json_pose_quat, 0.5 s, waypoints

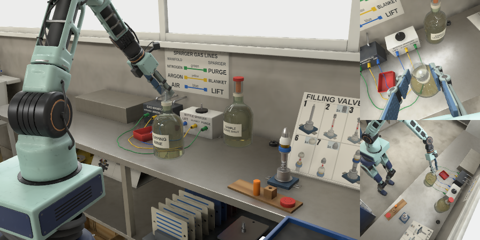R 690 57 1096, 57 -23 -79, -36 -93 1, 50. Camera -556 -679 1445, 84 45 -31, 46 -89 -4
{"arm": {"position": [0.690, 0.057, 1.096], "rotation": [0.063, 0.929, -0.172, 0.321], "gripper": 0.050}}

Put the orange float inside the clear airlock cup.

{"arm": {"position": [0.632, 0.032, 1.106], "rotation": [0.077, 0.921, -0.210, 0.319]}}
